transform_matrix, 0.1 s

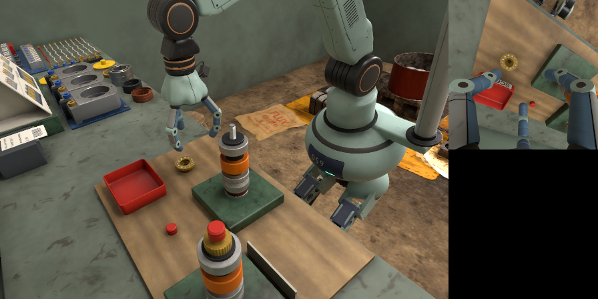R 494 -41 1000, 1 -1 -100, 2 100 -1, 81, tips 0 -49 146, 42 24 146, -42 24 147. Base. Camera 734 474 1365, -43 -68 -60, -81 58 -7
matrix: -1.000 0.018 0.013 0.494 0.017 1.000 -0.005 -0.041 -0.013 -0.005 -1.000 1.000; gripper: 0.081; thumb: 0.000 -0.049 0.146; index: 0.042 0.024 0.146; middle: -0.042 0.024 0.147
base: 0.000 0.000 0.000

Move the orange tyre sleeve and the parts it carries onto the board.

matrix: -1.000 0.017 0.009 0.485 0.017 1.000 -0.003 0.000 -0.009 -0.003 -1.000 1.034; index: 0.043 0.025 0.146; middle: -0.042 0.025 0.147
